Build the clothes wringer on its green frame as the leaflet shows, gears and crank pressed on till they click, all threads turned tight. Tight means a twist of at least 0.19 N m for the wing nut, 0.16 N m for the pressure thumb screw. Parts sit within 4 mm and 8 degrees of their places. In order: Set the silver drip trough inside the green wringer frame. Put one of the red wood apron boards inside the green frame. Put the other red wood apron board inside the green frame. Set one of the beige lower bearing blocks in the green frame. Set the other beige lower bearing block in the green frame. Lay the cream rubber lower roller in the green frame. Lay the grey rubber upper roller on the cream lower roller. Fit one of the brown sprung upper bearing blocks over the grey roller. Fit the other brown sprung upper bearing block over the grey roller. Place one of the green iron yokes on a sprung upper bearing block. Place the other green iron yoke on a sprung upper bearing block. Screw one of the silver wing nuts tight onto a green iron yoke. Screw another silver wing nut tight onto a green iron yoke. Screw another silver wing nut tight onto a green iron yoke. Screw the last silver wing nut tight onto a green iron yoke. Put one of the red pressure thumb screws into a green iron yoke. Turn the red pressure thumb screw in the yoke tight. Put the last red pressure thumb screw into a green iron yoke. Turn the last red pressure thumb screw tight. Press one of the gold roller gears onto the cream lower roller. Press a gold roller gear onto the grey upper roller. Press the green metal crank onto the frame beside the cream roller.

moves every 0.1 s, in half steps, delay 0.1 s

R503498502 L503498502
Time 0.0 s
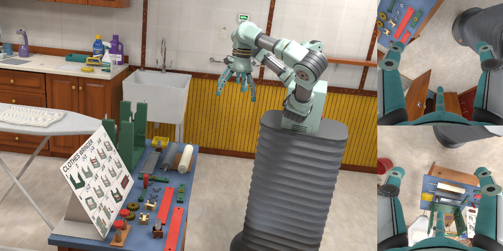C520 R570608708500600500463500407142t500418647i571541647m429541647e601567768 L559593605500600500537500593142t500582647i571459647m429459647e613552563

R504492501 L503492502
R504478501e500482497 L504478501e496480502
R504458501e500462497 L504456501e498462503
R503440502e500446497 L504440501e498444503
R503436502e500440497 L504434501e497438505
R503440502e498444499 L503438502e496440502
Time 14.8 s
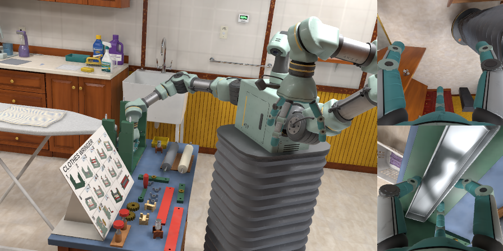C520 R440700673490599506599511490068t500451647i533520646m468520646e503607693 L570578463500600500463500593142t500582647i571459647m429459647e639537467

R502502497493500503500
R502504497490500503500
R506502499
R507500497
R511496498497498500500
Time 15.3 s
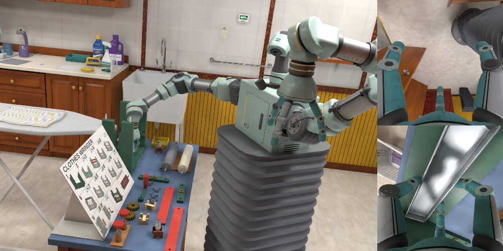C520 R440702673488599502599512489068t500451647i533520646m468520646e504608694 L570578463500600500463500593142t500582647i571459647m429459647e639537467

R514496498
R512496497498498496500
R507498497499500492500
R504500498499500484500
R501500498499500477500
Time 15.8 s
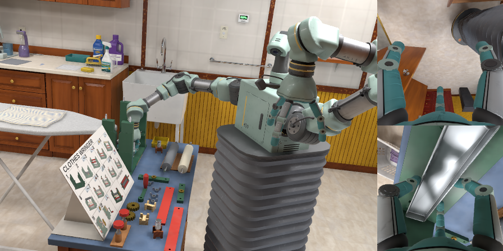C520 R441702673491600500599509489068t500450647i533519646m468519646e504608695 L570578463500600500463500593142t500582647i571459647m429459647e639537467

R498502499498500479500
R498502499499500484500
R501502498
hold
hold
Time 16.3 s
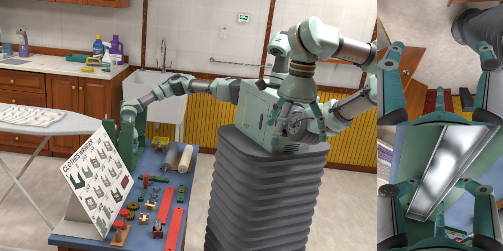C520 R440702673501600500599499489068t500450647i533519646m468520646e500609690 L571578462500600500463500593142t500582647i571459647m429459647e639537467

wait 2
Rt500506500i500497500m501497500
Rt500499500i500499500m500499500
Rt500498500i501501500m499500500
R503500500t500498500i503501500m497501500
Rt500497500i504502500m496502500
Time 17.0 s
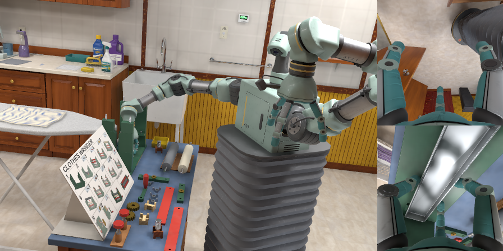C520 R441703673502600500599498489071t500448647i534520646m468520646e499610690 L571578462500600500463500593142t500582647i571459647m429459647e639537467

Rt500493500i511506500m488506500
Rt500492499i512507500m486507500
Rt500497499i510506500
Rt500502500
hold
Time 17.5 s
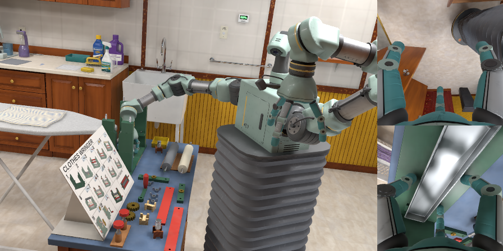C520 R441703673502600500599498489096t500441646i547527646m453528646e499610689 L571578463500600500463500593142t500582647i571459647m429459647e639537467

R504484498
R510458497t500501500
R529434486
R561420473
R591422452
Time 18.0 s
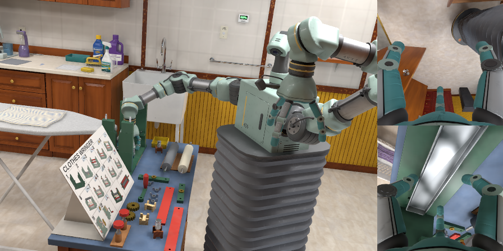C520 R443696671502600500599498489096t500444647i548528646m452528646e501607692 L570578463500600500463500593142t500582647i571459647m429459647e639537467

R611426434
R612438418
R609448406
R598460393
R590470385e479494485
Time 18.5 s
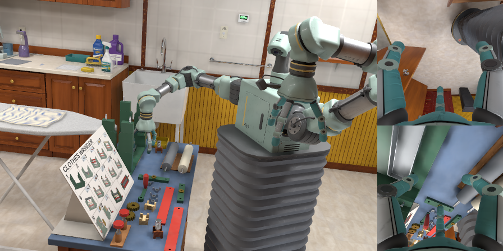C520 R465683656501600500599499489096t500444647i548528646m452528646e512601702 L571578463500600500463500593142t500582647i571459647m429459647e639537467

R579480375e453494462
R571490366
R563500356
R558510347500500500500
R553514343
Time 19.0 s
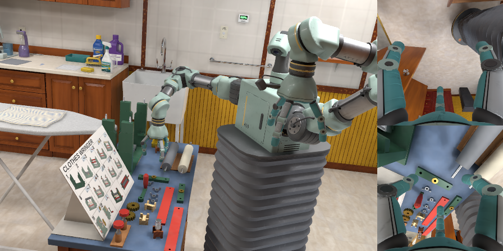C520 R480680628501600500599499489096t500444647i548528646m452528646e503601694 L571578462500600500463500593142t500582647i571459647m429459647e639537467

R551516340e405526361
R549516341
R548516340
R549516341499500502500
R549516341
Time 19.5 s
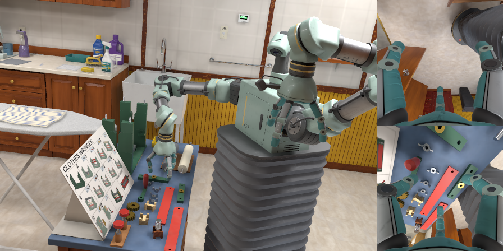C520 R490684594501600501599499489096t500444647i548528646m452528646e483607665 L570578462500600500463500593142t500582647i571459647m429459647e639537467

R549516341
R548516343
R548516343
R548516343
R546516349
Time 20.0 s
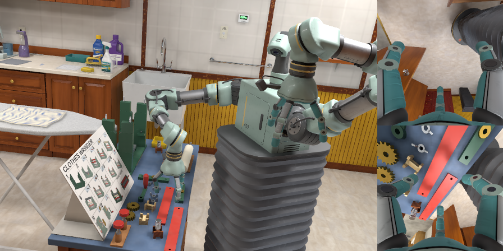C520 R500688559500600501599500489096t500444647i548528646m452528646e477615628 L571579462500600500463500593142t500582647i571459647m429459647e639537467

R544516362
R535522390
R524532429
R513534465
hold
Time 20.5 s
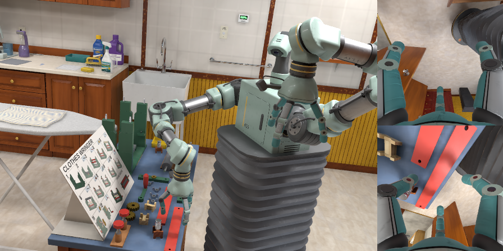C520 R507693534501600501599500489096t500444647i548528646m452528646e483620600 L571579462500600500463500593142t500582647i571459647m429459647e639537467

hold
hold
hold
R502498501
R502504501t500508500i492495500m508495500
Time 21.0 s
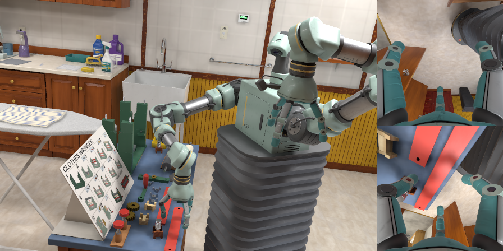C520 R508696533500600500599500489096t500444647i548528646m452528646e484623598 L571578462500600500463500593142t500582647i571459647m429459647e639537467

R500512503t500502500i497498500m503498500
R501526506499498502500t500505500i493496500m507495500
R500538507t500504500
R501548506i496497500m504497500
R502550504t500505500i497498500
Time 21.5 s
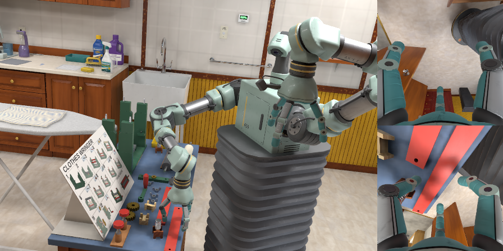C520 R508701534500600500600500490079t500451647i541524646m460523646e485625598 L571578462500600500463500593142t500582647i571459647m429459647e639537467

R502540501t500502500i497498500m503499500
R500524503t500505499i493496499m508496499
R500508503t500502500i498499500m502499500
Ri501501501m499501501
Rm497502501
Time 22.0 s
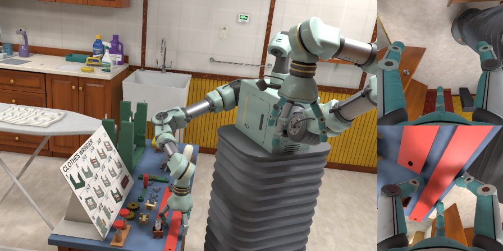C520 R508707533500600500600500490069t500456646i537521646m464521646e487630598 L571578462500600500463500593142t500582647i571459647m429459647e639537467

Rt500499500m496502501
Rt500508500i494496501m507496501
Rt500512500i490494500m510494500
Rt500512500i490494500m510494500
Rt500502500i489494500m511494500
Rt500496500i490494500m501500500
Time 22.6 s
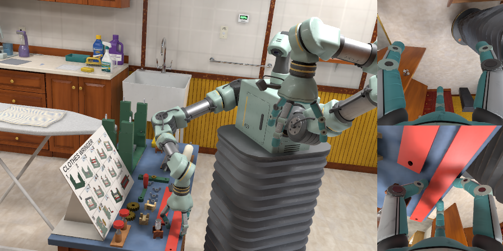C520 R508707533500600500600500490054t500466647i531518646m470517647e487630598 L571579462500600500463500593142t500582647i571459647m429459647e639537467

Rt500504499i498499499m502498499
Rt500509498i496497498m506496497
Rt500510498i496498498m507496498
R507494507i495496498m506496498
R514474515m504496499
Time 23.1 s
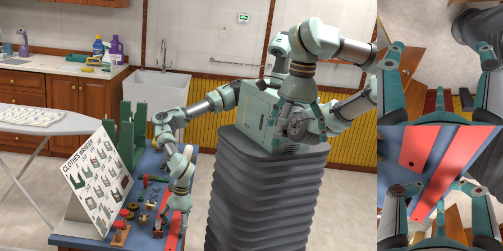C520 R507707534499600500599501490047t500466646i526516646m475516646e487630598 L571579462500600500463500593142t500582647i571459647m429459647e639537467

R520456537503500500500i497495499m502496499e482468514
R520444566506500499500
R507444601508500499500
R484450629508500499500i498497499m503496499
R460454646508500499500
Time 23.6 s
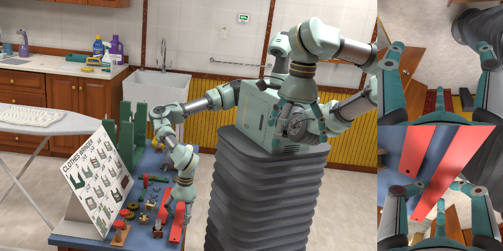C520 R510699543500600502600501490045t500466647i524516646m476516645e483624604 L571579462500600500463500593142t500582647i571459647m429459647e639537467

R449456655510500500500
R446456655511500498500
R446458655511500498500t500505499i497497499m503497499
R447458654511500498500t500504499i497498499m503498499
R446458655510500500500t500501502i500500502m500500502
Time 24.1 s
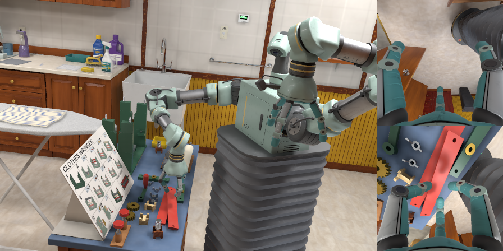C520 R500690575500600509600500490035t500474645i522513644m479512645e477613633 L570578462500600500463500593142t500582647i571459647m429459647e639537467

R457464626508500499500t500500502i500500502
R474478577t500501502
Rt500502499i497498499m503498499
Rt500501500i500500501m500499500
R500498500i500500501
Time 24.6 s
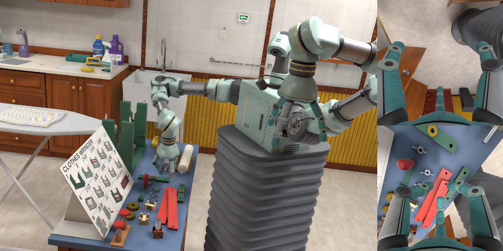C520 R493684598502599513600500490032t500476646i521512646m480512646e480605656 L571578463500600500463500593142t500582647i571459647m429459647e639537467

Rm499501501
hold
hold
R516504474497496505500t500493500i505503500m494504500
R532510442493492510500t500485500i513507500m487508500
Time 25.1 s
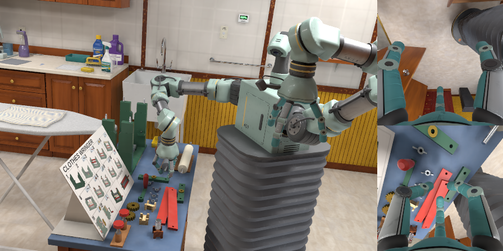C520 R492684597501599514600500490032t500476647i521512647m479512647e480605655 L571578462500600500463500593142t500582647i571459647m429459647e639537467

R554518401490486517500t500481500i517509500m483510500
R567522376488482523500i513507500m487507500
R570524368487480525500
R565526377488482523500
R545532412491486516500
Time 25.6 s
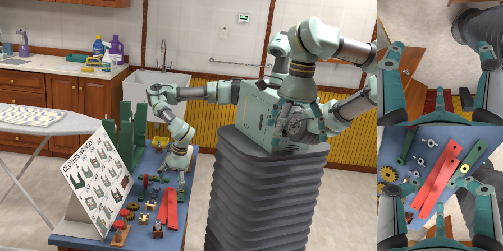C520 R502688578488599507599512500071t500456647i538521647m462522647e476611633 L570578462500600500463500593142t500582647i571459647m429459647e639537467

R524538449493492510500
R508532481
hold
hold
hold
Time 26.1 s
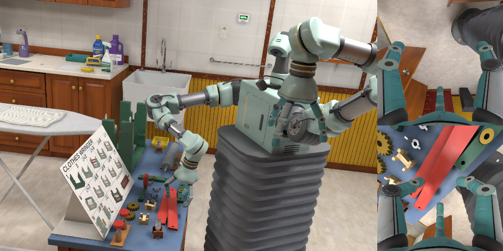C520 R507695565480598502598520505073t500456647i539522647m462522647e478618618 L571578462500600500463500593142t500582647i571459647m429459647e639537467

hold
hold
hold
R499498504
R498498506
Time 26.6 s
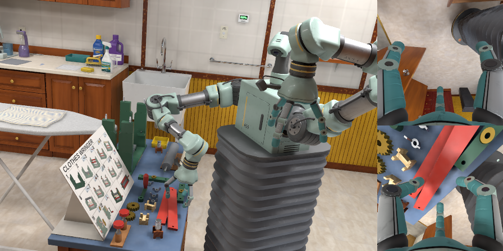C520 R507695565480598502598520505073t500456647i539522647m462522647e478618618 L571579462500600500463500593142t500582647i571459647m429459647e639537467

hold
hold
hold
R497524500502500501500
R491550499
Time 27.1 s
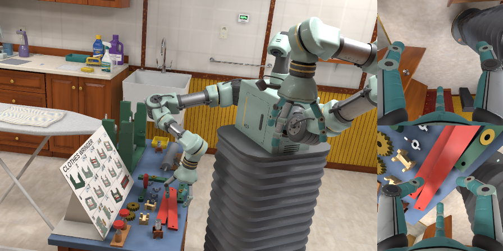C520 R507695565480598502598520505073t500456647i539522647m462522647e478618618 L571579462500600500463500593142t500582647i571459647m429459647e639537467

R488564499
R490556500e508530499
R493534503e507518497
hold
R499506504502500501500
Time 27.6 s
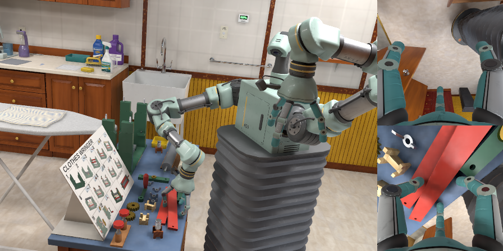C520 R505705565480598502598520505072t500456647i539522647m462522646e480624618 L571578462500600500463500593142t500582647i571459647m429459647e639537467

hold
hold
Rt500504500i496498500m503499501
Rt500512500i489494500m510495501
Rt500512500
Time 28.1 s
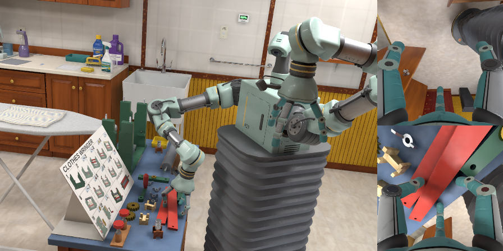C520 R505705564480598502598520506069t500458647i537521647m463522646e480624618 L571579462500600500463500593142t500582647i571459647m429459647e639537467

Rt500512500i489494500m510494501
Rt500497500i490495500m510494501
Ri499500499m510494500
Rt500507498i498498498m502498499
Rt500513498i494496497m503498498
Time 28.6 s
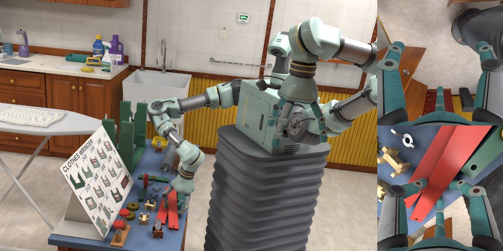C520 R505706565480598502598520505048t500462647i525515647m475514646e480624618 L571579462500600500463500593142t500582647i571459647m429459647e639537467

R500500507t500512498
R501484513t500509498i495495498
R497466525
R482450553504502498500m504496499
R464444585506506495500
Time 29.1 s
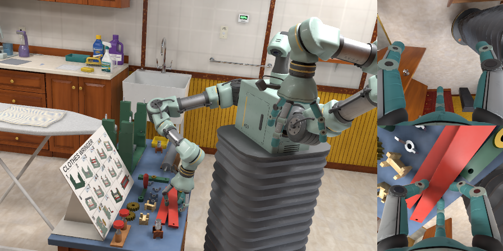C520 R504703567480598503598520506045t500466647i522516646m475516645e479623619 L571579462500600500463500593142t500582647i571459647m429459647e639537467

R455442618509508491500
R454442637509508491500
R455442645510506493500m502495499
R452444647510506493500
R450446646511506491500e535434650
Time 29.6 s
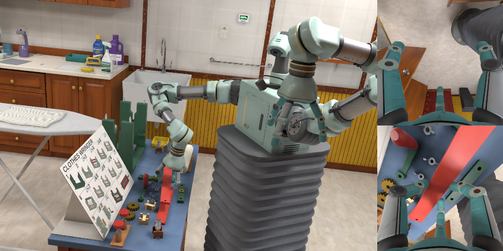C520 R495691593485598510599515502044t500466647i522516646m476516645e478611644 L571578462500600500463500593142t500582647i571459647m429459647e639537467

R445448645511508491500t500509498m502497499e547434644
R445448645511508491500e557438637
R445448645510508493500e569444628
R447448647510508493500
R447450647510508493500
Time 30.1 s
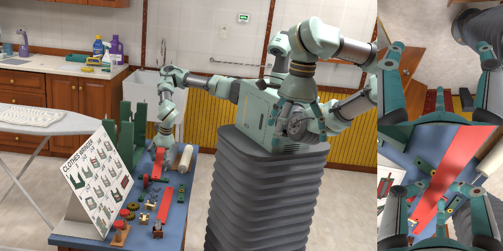C520 R484680624493598518600508497044t500467647i522516646m476516645e488597676 L571578462500600500463500593142t500582647i571459647m429459647e639537467

R445450645513508492500
R445448645513506492500
R446448641513506492500
R450450636510506493500
R459458616509506494500
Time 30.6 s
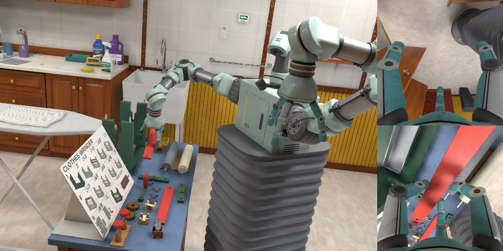C520 R472670655500597525600502492044t500467647i522516646m476516645e505592696 L571578462500600500463500593142t500582647i571459647m429459647e639537467

R468468590508504496500
R483480552
R491488523
hold
hold
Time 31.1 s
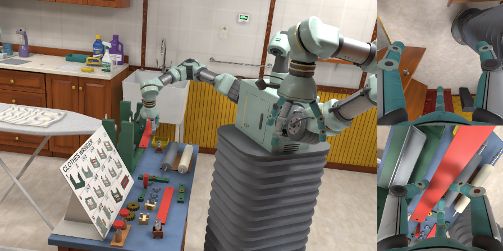C520 R467665670503596529599500490044t500467647i522516646m476516645e512592702 L570578463500600500463500593142t500582647i571459647m429459647e639537467

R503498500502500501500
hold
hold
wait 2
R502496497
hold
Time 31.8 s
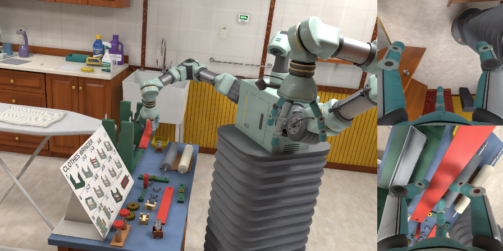C520 R467665670503595530599500490044t500467647i522516646m476516645e512592702 L570578463500600500463500593142t500582647i571459647m429459647e639537467

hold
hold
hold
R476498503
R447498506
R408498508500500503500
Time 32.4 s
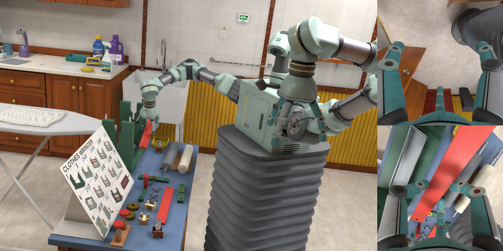C520 R466665670503595530599500490044t500467647i522516646m476516645e512591702 L571578463500600500463500593142t500582647i571459647m429459647e639537467

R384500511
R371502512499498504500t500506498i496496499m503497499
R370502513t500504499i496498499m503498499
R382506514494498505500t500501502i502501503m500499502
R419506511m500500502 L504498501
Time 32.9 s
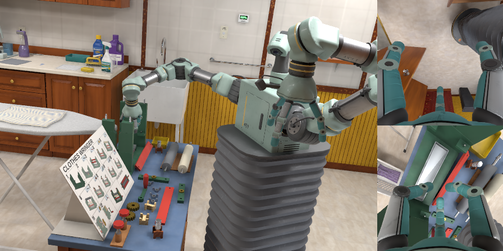C520 R442666672502596529600501490029t500477645i517510644m479512644e499590690 L570578462500600500463500593142t500582647i571459647m429459647e639537467

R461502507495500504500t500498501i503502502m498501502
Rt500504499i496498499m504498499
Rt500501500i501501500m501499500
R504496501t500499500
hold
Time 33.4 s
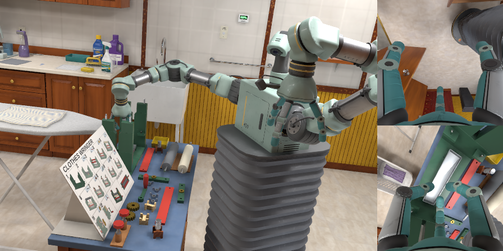C520 R432667673500596527599502490028t500478646i518511646m480511646e494591684 L570578463500600500463500593142t500582647i571459647m429459647e639537467

Rm499501500
R515506493497500500500t500491500i508505500m492505500
R537520482493500500500t500483500i515509500m485509500
R570540471486498500500t500482500i516509500m484509500
R598558459480498500500
